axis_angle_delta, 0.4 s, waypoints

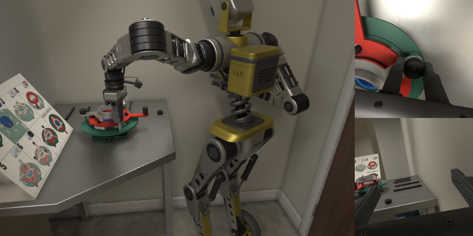R 256 -110 138, 60 76 24, 78 -63 5, 110. L 179 459 110, 0 0 -100, -73 68 0, 29. Base. Camera -626 771 514, 72 -53 -44, -59 -80 -1

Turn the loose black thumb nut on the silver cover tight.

right position: 0.0 0.0 0.0
left position: 0.0 0.0 0.1; rotation: 0.00 0.00 -1.00 16.3; gripper: 0.0
base: 0.0 0.0 0.0
